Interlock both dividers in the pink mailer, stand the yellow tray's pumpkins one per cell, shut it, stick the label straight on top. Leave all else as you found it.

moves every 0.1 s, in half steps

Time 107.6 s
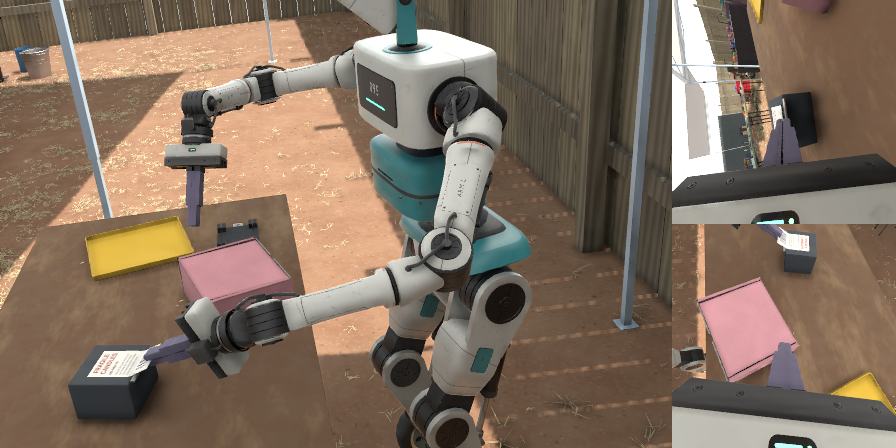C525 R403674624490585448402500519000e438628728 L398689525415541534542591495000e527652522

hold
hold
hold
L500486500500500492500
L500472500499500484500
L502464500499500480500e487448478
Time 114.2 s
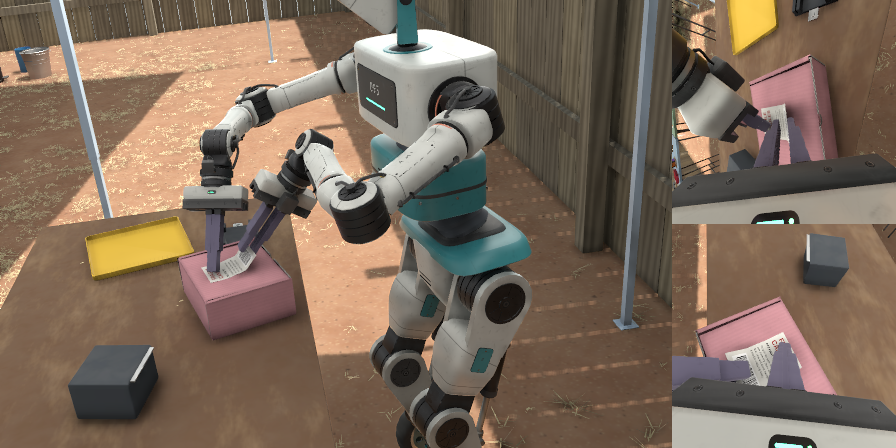C525 R416688597491585448402500518000e435635706 L432682606438578498573559534014e495634535

L512488506
L526476509502500500536
L530474493506504498500
L529480465510506498500
L526486435516510495500
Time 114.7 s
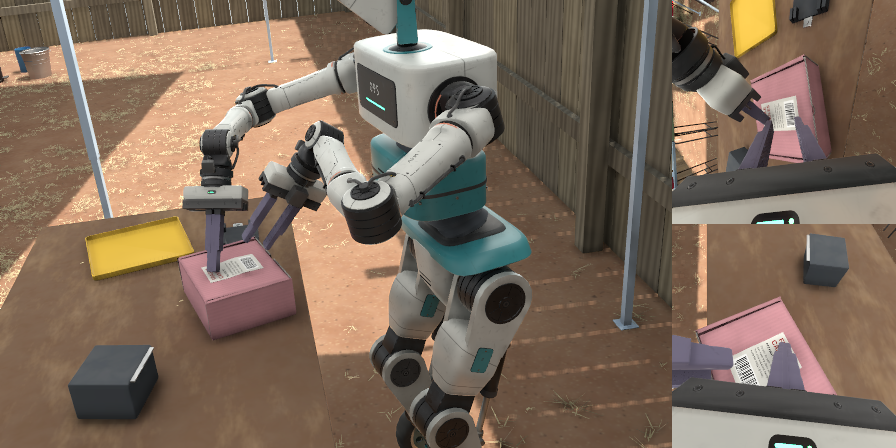C525 R416688597491585447402500518000e435635706 L439677603439579505575556534049e499632530

R500506502 L525490417520512495500
R504494504 L526490407522514495500
R512482506 L526490407522514495500
R531480513 L527488407522514495500
R543492520 L525488409522514495500
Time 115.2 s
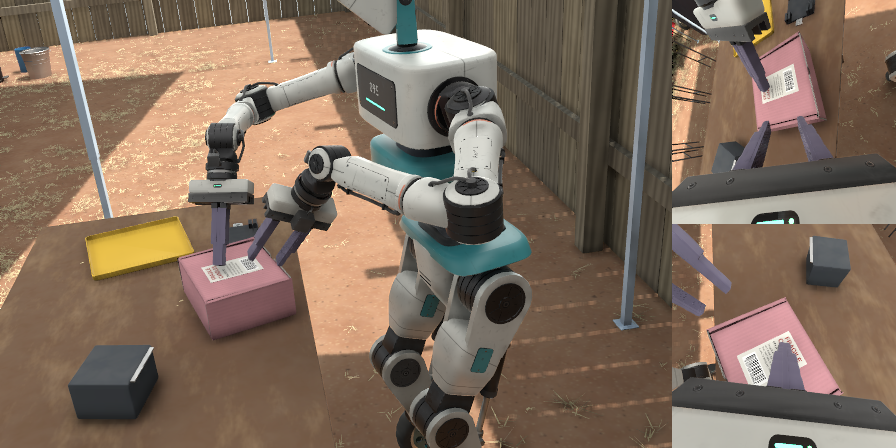C525 R421686599491585448402500518000e435634708 L447674577445578528582545535050e537625510

R535506517 L519488423518510497500
R520514509 L514492443512508498500
R508518504500500500500 L509498472506506498500
R502518502 L504500492
R500512502 L500500500500500500500
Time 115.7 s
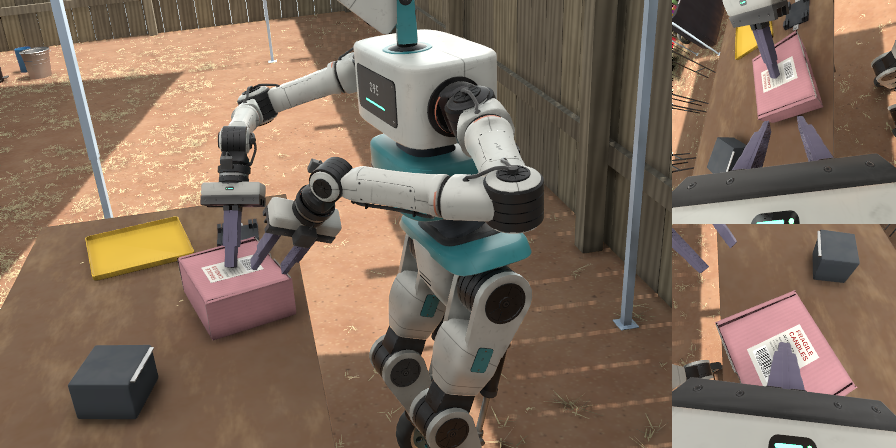C525 R425689601490585447402500518000e436635711 L449672567447576537584542534050e552621509

R500504502
R504492504
R514480507
R531480513
R543492518
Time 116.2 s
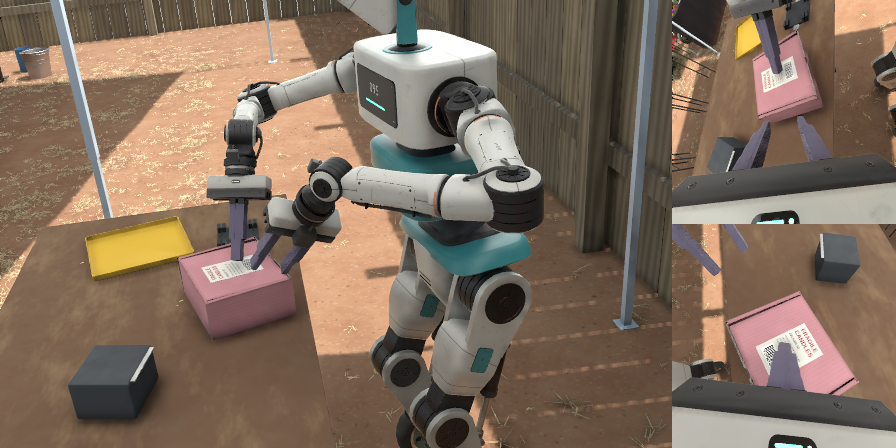C525 R429686603490585448402500518000e436634713 L449672567447576537584542534050e552621509

R535506517
R518514509
R508520504
R504520500
R500512500
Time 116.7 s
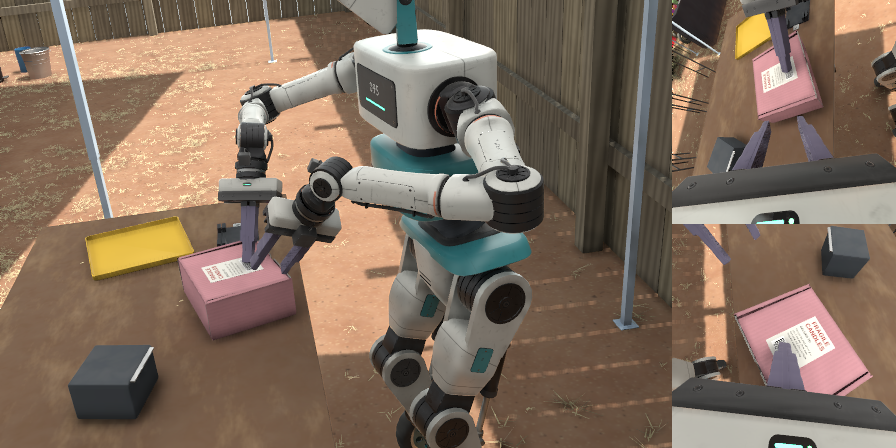C525 R433689605490585448402500518000e437636715 L449672567447576537584542534050e552621509

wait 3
L500502500
hold
L500502500
L500502500
hold
hold
R498480500
R496454506500500500540
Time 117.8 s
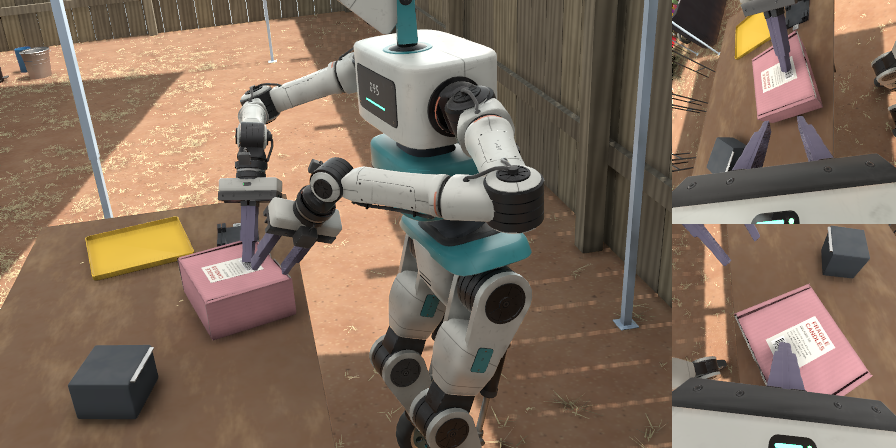C525 R433688605491585448402500518000e436636715 L449673568447576537584542534050e552621509

R485434531500500500540
R472432559500500500540
R463442579500500500540e515458575
R459454588500500500540 L500500500
R459458592500500500533
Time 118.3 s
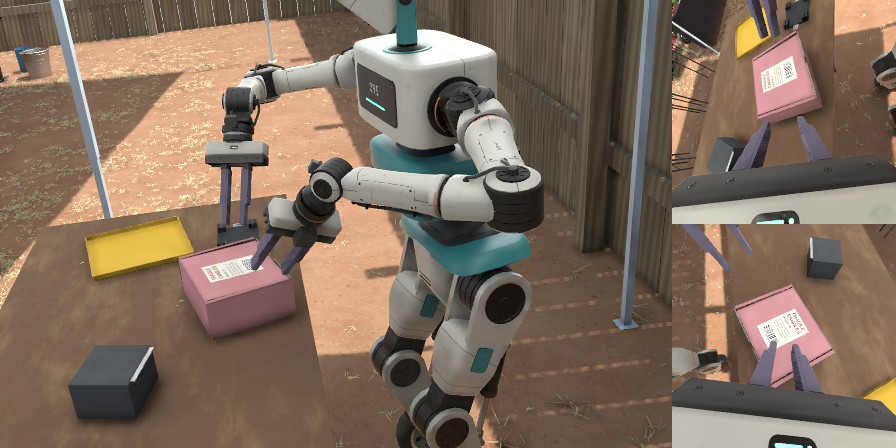C525 R425672621490584447402500518039e439626731 L449673567447576537584542534050e552621509

R461462590
R465468575
R472476555
R485488529
hold
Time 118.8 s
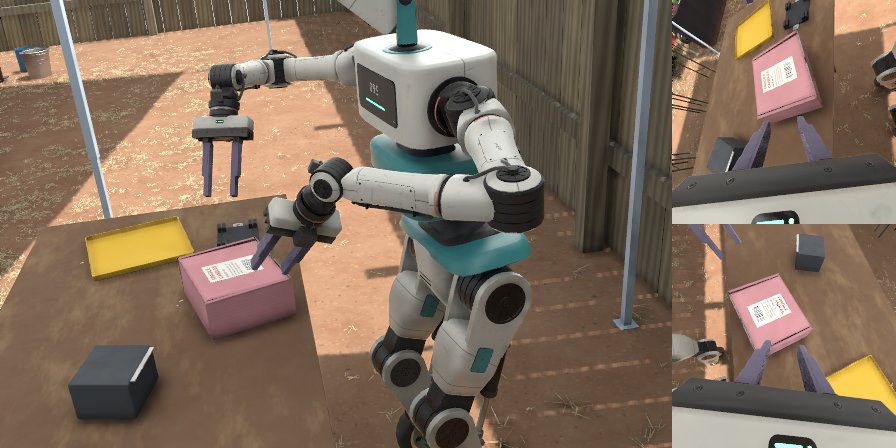C525 R418664639490584447402500518050e446622744 L449673567447576537584542534050e552621509

R500500502
hold
R500500500
hold
hold
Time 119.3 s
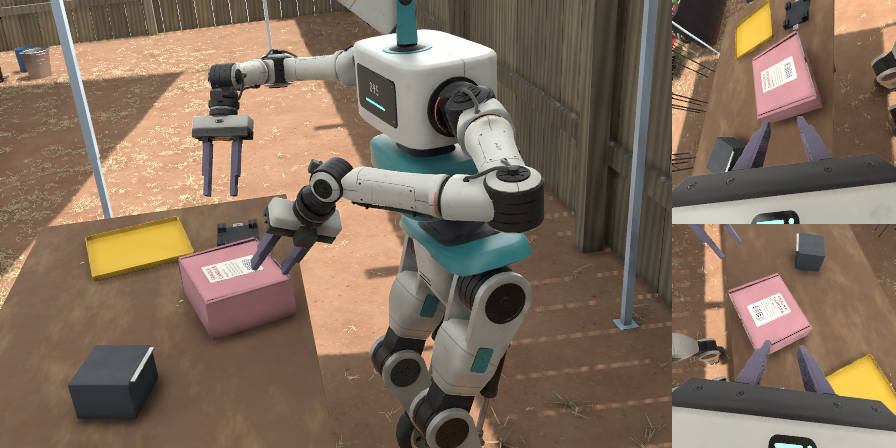C525 R418664639490585448402500518050e447622745 L449673567447576537584542534050e552621509

hold
hold
hold
hold
hold
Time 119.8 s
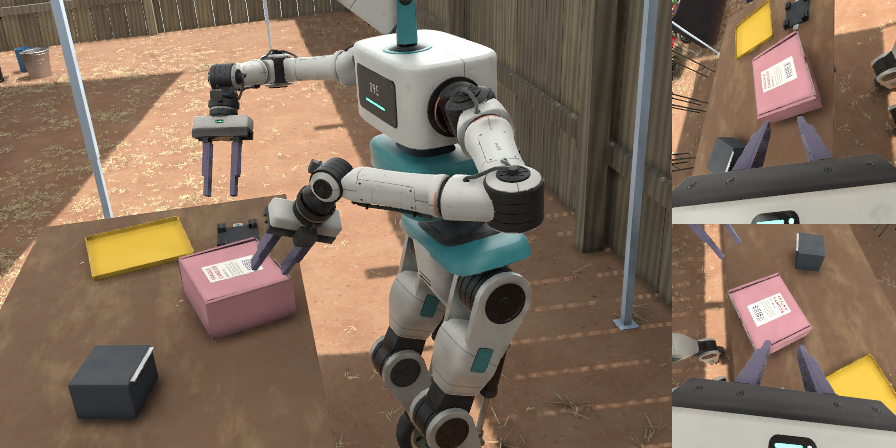C525 R418664639490585448402500518050e446622744 L449673567447576537584542534050e552621509

done
